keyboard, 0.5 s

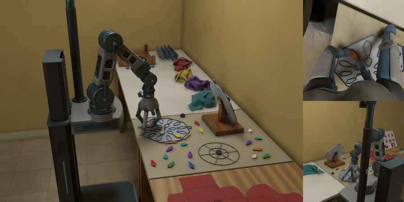R -16 856 1571, 0 100 0, 97 0 -24, 29, tips 0 -24 156, 110 0 149, 0 23 156, -110 0 149. Base. Camera 884, 0 42 91, 100 0 0

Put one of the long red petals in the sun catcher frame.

> d3 r34 s38 e6 z21 thumb 0 -8 1 index 8 0 -7 middle 0 10 2 ring -8 0 -8
